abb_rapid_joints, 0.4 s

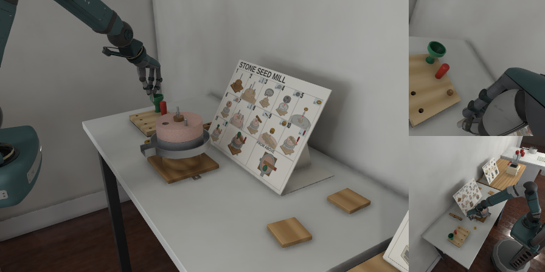R joints -38 20 111 12 1, 489 360 188, 0 1 -100, 79 62 0, 0, tips 15 36 124, 24 50 126, 7 52 125. Torso joints 659. Base. Camera 365 -887 579, 21 88 -42, 97 -25 -5
MoveAbsJ [-38.5,20.1,110.5,12.2,0.5], vmax, fine, tool0;
g_MoveTo 0.2;
Set_thumb [15.4,35.9,124.4];
Set_index [24.4,49.8,125.6];
Set_middle [6.6,52.4,125.2];
Set_torso [659.0];
Set_base [0.0,0.0,0.0];

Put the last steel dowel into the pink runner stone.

MoveAbsJ [-28.6,12.9,116.5,13.7,0.2], vmax, fine, tool0;
g_MoveTo 0.1;
Set_thumb [15.8,41.6,123.3];
Set_index [23.4,46.9,124.9];
Set_middle [6.2,49.7,123.9];
